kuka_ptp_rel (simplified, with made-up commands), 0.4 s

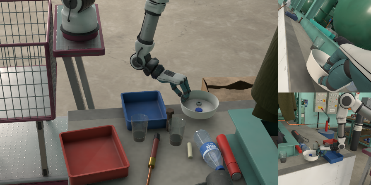R joints 37 57 -14 131 -16 -74 10, 678 -478 66, 38 -25 -89, 75 -49 45, 0, tips 17 40 124, 21 54 126, 3 51 124, -12 53 121. Camera 257 -2023 1102, 13 83 -54, 99 -14 2

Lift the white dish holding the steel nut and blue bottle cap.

PTP_REL {A1 5.36, A2 -10.65, A3 -5.24, A4 4.89, A5 -19.86, A6 1.61, A7 1.84}
SET_thumb({thumb_x -1.3, thumb_y 0.0, thumb_z 0.3})
SET_index({index_x -0.9, index_y -1.3, index_z -1.1})
